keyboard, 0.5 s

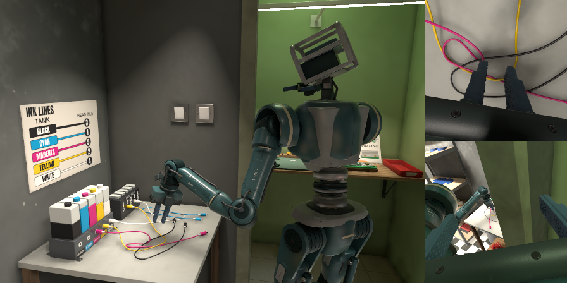R 397 6 1445, -89 14 -44, -45 0 89, 110. L -197 486 1020, -29 96 0, 87 27 41, 24. Base. Camera 570, 0 18 98, 100 -1 0

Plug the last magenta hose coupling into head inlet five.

L> d68 r1 w10 k5 e33 l4
